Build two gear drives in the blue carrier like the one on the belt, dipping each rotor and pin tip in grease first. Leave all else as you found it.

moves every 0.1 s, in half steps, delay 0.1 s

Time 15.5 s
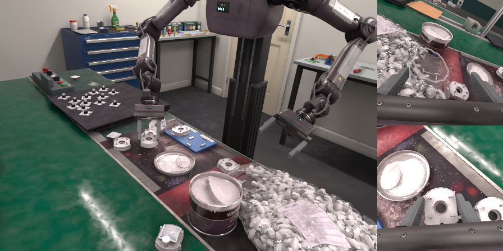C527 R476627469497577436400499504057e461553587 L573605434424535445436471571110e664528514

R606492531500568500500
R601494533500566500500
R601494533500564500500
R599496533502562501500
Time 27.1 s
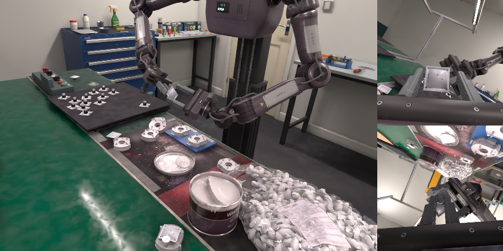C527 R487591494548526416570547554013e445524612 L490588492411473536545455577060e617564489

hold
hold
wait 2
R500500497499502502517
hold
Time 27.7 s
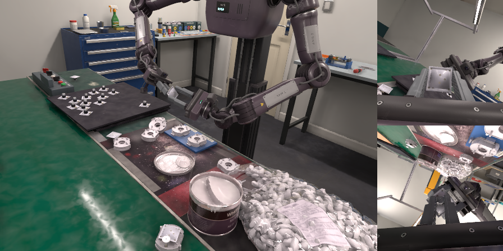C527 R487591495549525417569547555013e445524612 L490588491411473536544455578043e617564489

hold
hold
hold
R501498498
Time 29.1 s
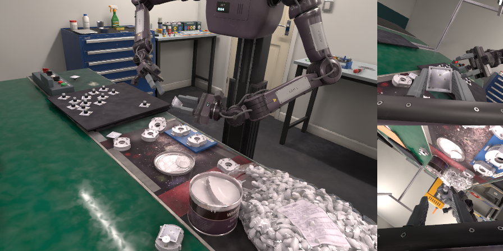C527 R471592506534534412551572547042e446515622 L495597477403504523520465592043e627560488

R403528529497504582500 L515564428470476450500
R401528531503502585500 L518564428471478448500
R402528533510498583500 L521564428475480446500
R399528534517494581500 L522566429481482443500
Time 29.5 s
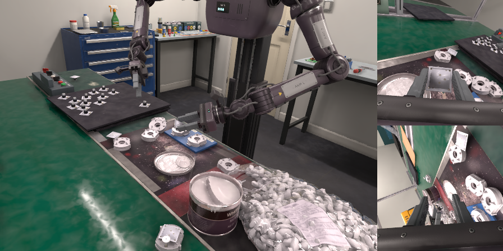C527 R445600514503550414492586550042e447510626 L499614459413549500491485599043e629557484

R396530537524490579500 L522564432484486443500e464502471
R396530539531488577500 L523560438488488447500
R396530539536484574500 L518550458493492462500
R394530542543480569500 L511542478497496479500
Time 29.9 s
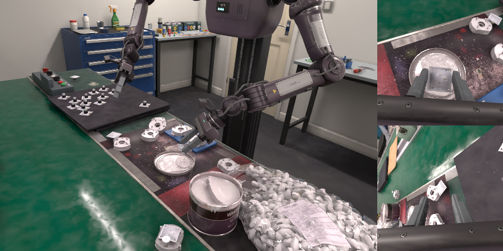C527 R424606521481563425448558562042e447509627 L502625448433573489481497598043e621557478

R394528542547476562500 L507536492499498492500
R401528541549474553500e486504474 L503530500
R417522534541478541500 L503518500
R442514524532484528500 L503510503
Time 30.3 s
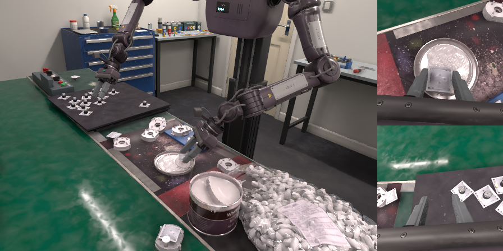C527 R403612530465574443422510562042e445509623 L503631446436576488480499598043e618558478

R471508515518492513500
hold
R503498500502500501500
hold
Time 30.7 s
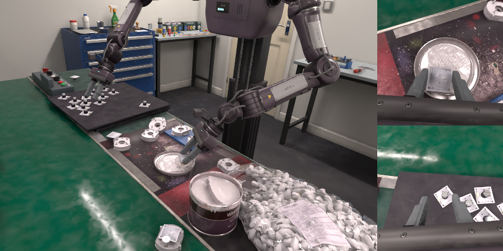C527 R398614531462577448419500559042e445510621 L503631446436576488480499598043e618558478

hold
L503482505500500500500
L505464510500498500500
L512460529500488500500
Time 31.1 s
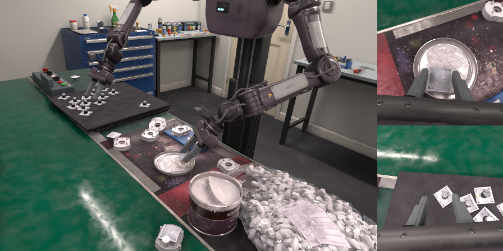C527 R398614531462577448419500559042e445510621 L503626448436576487478499598043e620558478

L519470554500476500500e534506537
L528476580499464502500e541510557
R503498503 L532478597499456502500e538510563
L533482596500458500500e523512555
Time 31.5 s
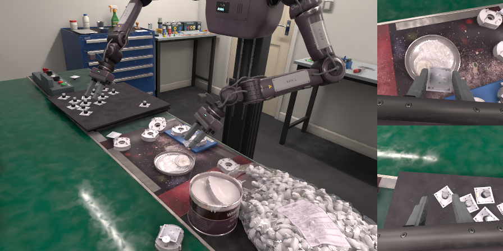C527 R399613531462577448419500559042e445510621 L508622464441576472456499590043e628559488

L531486583500462500500
L527492572500466500500
L523506555500474500500e478514513
L517518536498484499500e476510497
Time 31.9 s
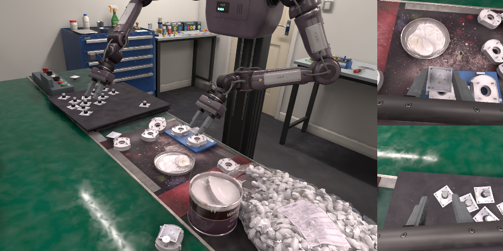C527 R398614531462577448419500559042e444510621 L514621480450576459435498576043e628562495

L508512515e483506495
L503502503500498500500e493504499
L503500500
hold
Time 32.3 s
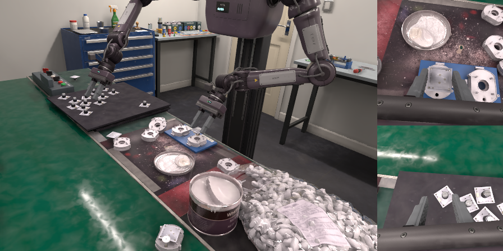C527 R399614531462577448419500559042e445510621 L515622482452577457433499574043e626563494

hold
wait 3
L503516497
L503530497499502502500
L501530498
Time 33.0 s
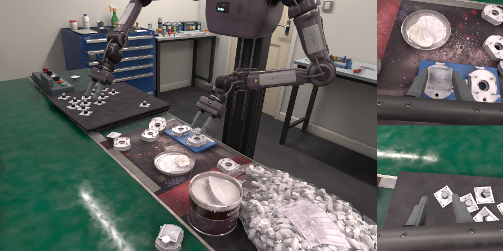C527 R398614531462577448419500559042e445510621 L515626481451576457433499574043e626563495

L503522500
L503512500
hold
hold
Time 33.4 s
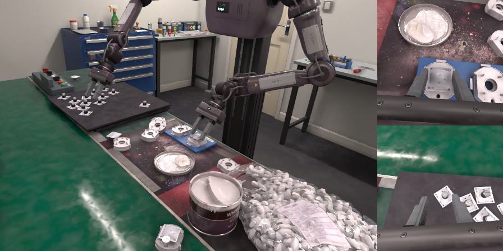C527 R399614531462577448419500559042e445510621 L515629481451576457433498575043e625563495

L504502501501500498515
hold
hold
hold
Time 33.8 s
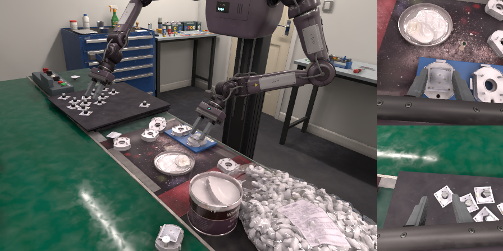C527 R398614531462577448419500559042e445510621 L515629481451576458433498575044e625563495

L502500501
hold
hold
hold
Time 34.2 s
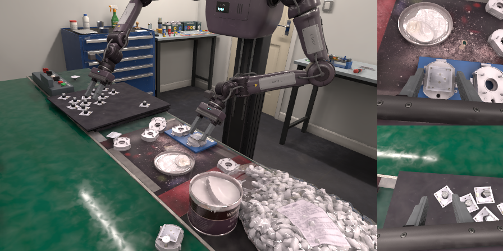C527 R398614531462577448419500559042e445510621 L515629482451576458433499575058e625563495

R491516495500500500492
R480534490
R478542489500498500500
R482540487
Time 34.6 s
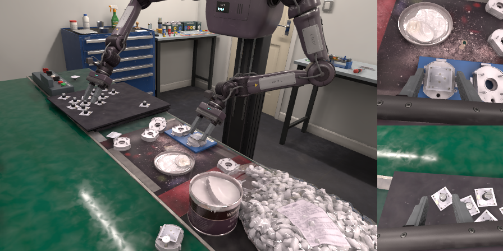C527 R395620530462577448419500559042e443514616 L515629482451576458433499575058e625563495

R488536487
R494528489
R498514496
R500504500
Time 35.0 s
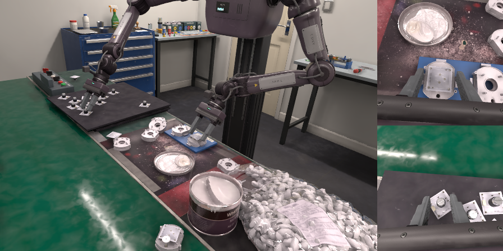C527 R392627527463577448419500558034e443519611 L515629481451576458433499575058e625563495

hold
R503498500500500500472
hold
hold
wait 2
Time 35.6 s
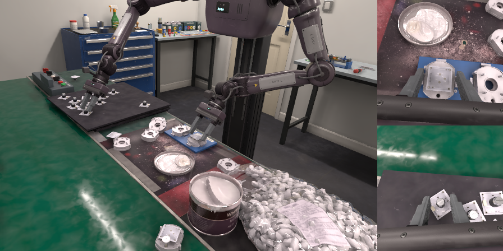C527 R392627527463577448419500558024e443519611 L515629482451576458433499575058e625563495

hold
hold
hold
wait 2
R503470500
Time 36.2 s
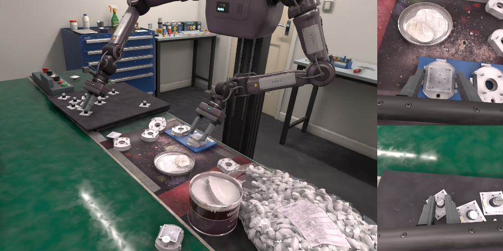C527 R392626527463577448419500558016e443519611 L515629481451576458433499575058e625563495

R510446495496502499500
R538444478485508490500
R570456460472516478500 L504496501
R594464444464520466500 L506476502
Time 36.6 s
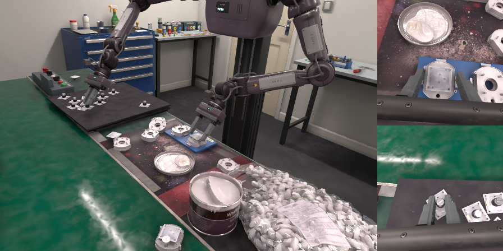C527 R400617523465574442423514563016e443515617 L515629482451576458433499575058e625563495

R606466434459522459500 L507454504499502502503
R613470432460520452500 L514436502495508512500
R615470433461518444500e499512492 L514426496492514525500
R615468433464516441500 L503436479488524538500
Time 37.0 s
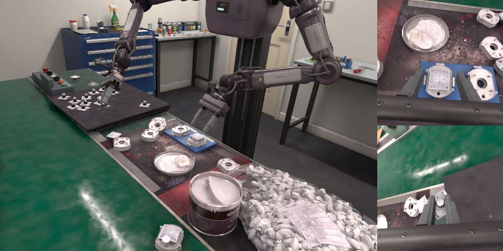C527 R424610508480564425447557563016e444516617 L517616482442570458438495578061e633558490

R613468432468514440500 L486448464489532549500
R615470433474512435500 L480454459495536554500
R616470434478508431500 L482458460501538554500
R616470437484504427500 L485458463508538552500
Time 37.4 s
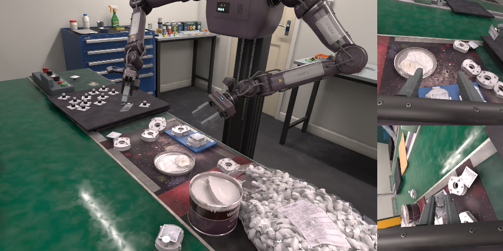C527 R449603493502551414490585551016e445522613 L513605473412540475465480592061e641544478

R614470440488502426500 L486456467512540550500
R614470440492502424500e503536457 L488456468516540549500
R614468440499498422500 L491458468520542547500
R614468440505494422500 L494458468523544547500
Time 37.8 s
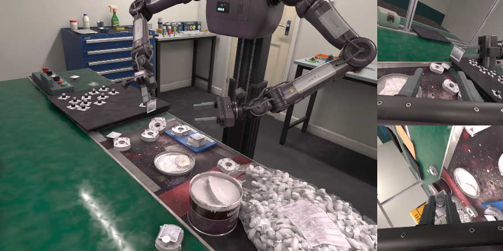C527 R474597479528538411540579546016e446530605 L510596466400506507504463593061e638542472

R607472445509494426500 L497458470524542542500
R585476458510494440500 L497462476523538534500
R561482473509494457500 L499468483520532526500
R530490490506496478500 L498480493511518515500
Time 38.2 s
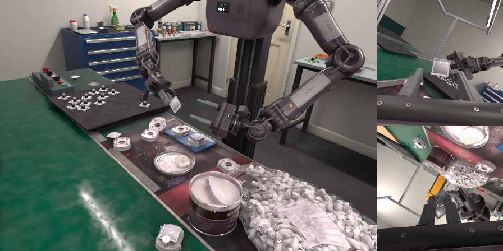C527 R493592468547526415568550553016e449539595 L510589459409476533540453579061e627548469

R510496501 L499492502503506505500
hold
hold
hold
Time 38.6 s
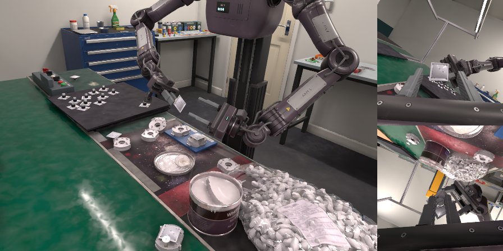C527 R495591468548526416569548554016e449539595 L509588459410474535544453577061e626548469

hold
R499500502
R497500503 L500498503
hold
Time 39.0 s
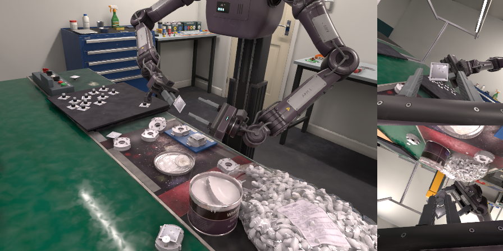C527 R494592468548526416569548554016e449539595 L509588459410474535543453577061e626548469

hold
hold
L481498513
L462498520502500501500
L455496524
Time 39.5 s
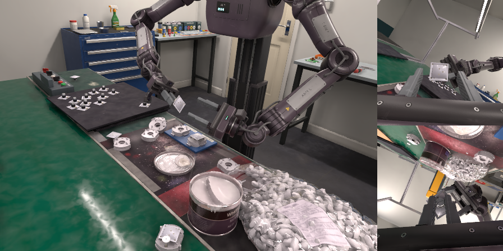C527 R494592468548526416569548554016e449539595 L506588461410473535544453577061e623550469

L460498524
L465496522
L471496517
R502498501 L485498511
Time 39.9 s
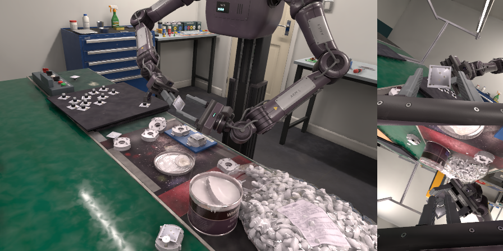C527 R494592468548526416569548554016e449539595 L498588465410473535544453576061e618552469

hold
L500498503
L502498501500500500472
hold
hold
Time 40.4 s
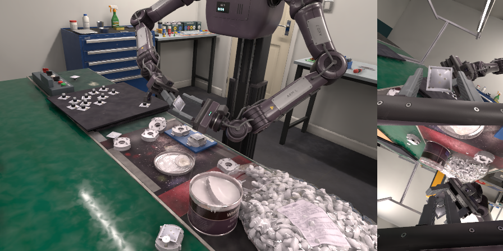C527 R494592468548526416569548554016e449539595 L496588466410473535544452576061e618552469

hold
hold
hold
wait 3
R502498501498500499514
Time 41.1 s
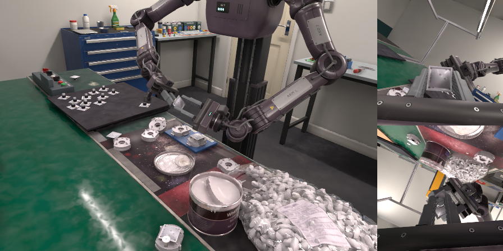C527 R494592468548526416569548554016e449539595 L496588466410473535544452576043e618552469

hold
hold
hold
hold
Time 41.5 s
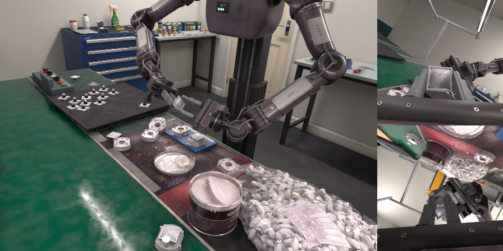C527 R494592468548525416569548554028e449539595 L496588466410473535544452576043e618552469

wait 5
R502498504
hold
hold
hold
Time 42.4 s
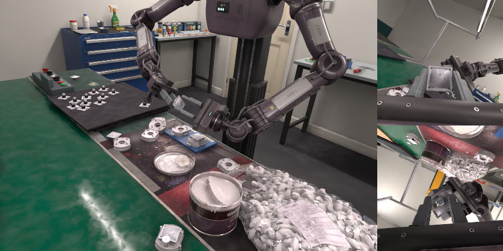C527 R494591469548525416569548554030e449539595 L496588466410473535544452576043e618552469

R490492523 L512502489492490493500
R475486547499500504512 L523510477486480485500
R460492561493502526500 L517528478478468473500
R452500564488504550500 L503546484472458462500
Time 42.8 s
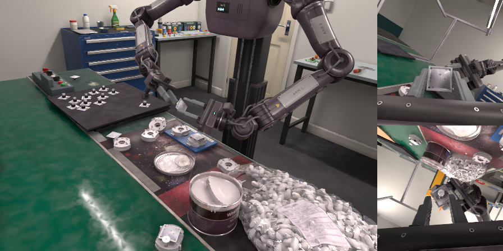C527 R487590478543529415563559551030e447534603 L499592461402491519521458588043e625549469

R444508560487506569500e489452552 L498556487473454455500
R441514558490506579500 L498560487476456452500
R440516556493502581500 L499560486481458449500
R443518559500498582500 L503560484485458447500
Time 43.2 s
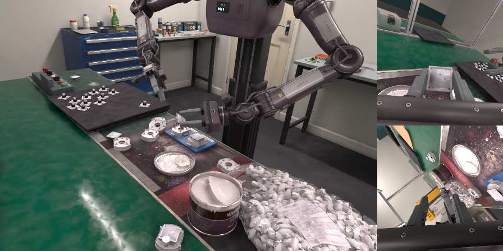C527 R476593490522540411526585545042e446524614 L498604459403524490483472595043e630547471

R442516561505496582500 L506562487491458444500
R442516563511492581500 L509562489496460444500
R439516564517488581500 L511562491503462442500
R440518565524486579500 L514562493509466444500
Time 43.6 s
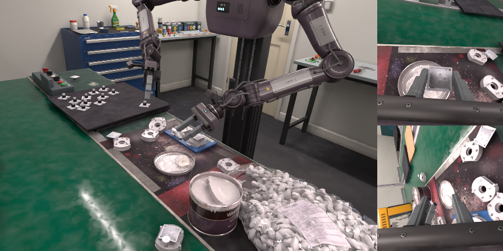C527 R462596504498554416469580552042e447516623 L500618456429560463448490585043e623554475

R439518566530484575500 L512556495510474455500
R441518568536480571500 L510548498509482471500
R441518570540474567500 L507544498505490486500
R442516569542472561500 L504536498
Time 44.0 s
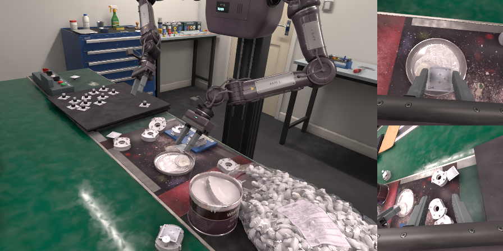C527 R449601519476567430427536559042e448509628 L501629456451577458435500576043e614559478

R450512560539476550500 L503520500
R463510545533480535500
R480506525520488517500
R496500507506496505500
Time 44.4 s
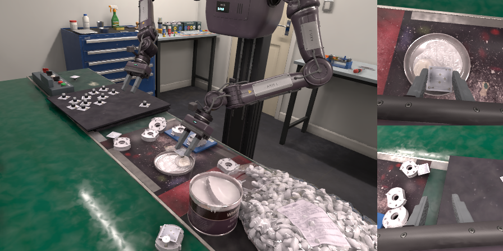C527 R440603529467574442414501551042e449506631 L501632456451576458435500576043e613560478

hold
hold
hold
hold
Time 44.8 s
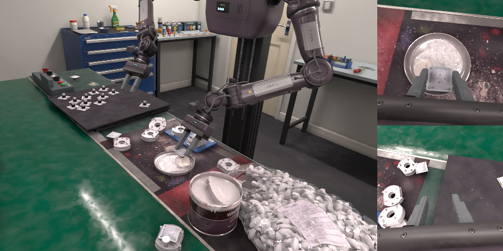C527 R440603529466574442414500551042e449505631 L501632456451577458435500576043e613560478

R504498498
R505498497
hold
hold
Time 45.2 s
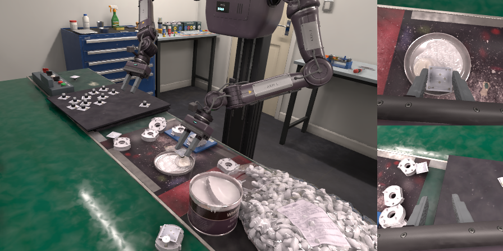C527 R440603529466575442414500551042e449506630 L501632456451577458435500576043e613560478

hold
L502482501e505502504
L503464505
L501462523
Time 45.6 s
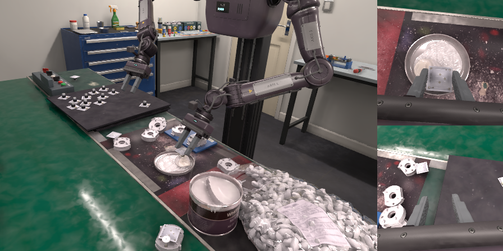C527 R440603528466575442414500551042e449506630 L501628456451577458435500576043e615560478

L499470547
L497476577
L494480598
L493484611
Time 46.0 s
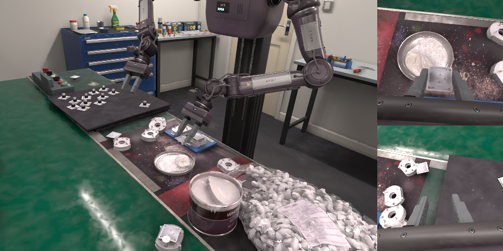C527 R440603529466574442414500551042e449506630 L500623472451577458435500576043e613560478

L495484615500498500500
L496484611e433516510
L497488601
L499504571
